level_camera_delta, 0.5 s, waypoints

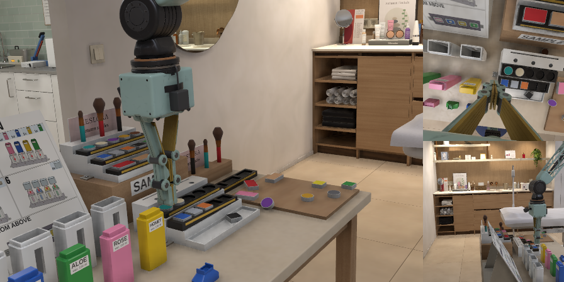R -104 342 948, 1 100 0, 58 -1 81, 0. Camera 455, -1 25 97, 100 5 0

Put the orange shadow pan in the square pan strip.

R501558500500500502500
